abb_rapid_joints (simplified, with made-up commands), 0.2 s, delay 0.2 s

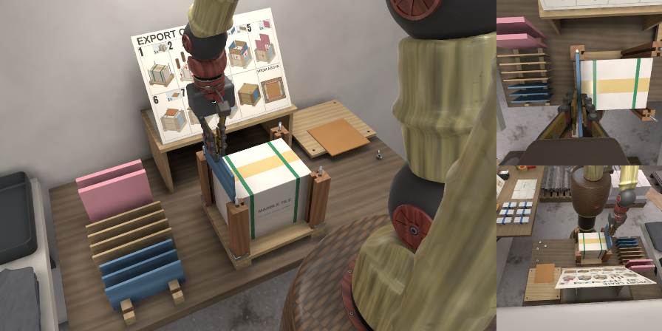R joints 8 18 34 95 -1 33 9, 563 -73 312, 0 -1 -100, -28 -96 1, 7. Torso joints 409. Base. Camera -40 346 917, 57 -48 -67, -67 -75 -3
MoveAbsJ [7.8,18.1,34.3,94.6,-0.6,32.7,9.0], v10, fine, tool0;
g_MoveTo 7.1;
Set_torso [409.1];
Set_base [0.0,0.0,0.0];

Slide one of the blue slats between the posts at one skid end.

MoveAbsJ [7.8,20.8,35.6,93.4,-0.6,29.9,9.0], v150, fine, tool0;
g_MoveTo 4.7;
Set_base [-0.1,0.1,0.0];
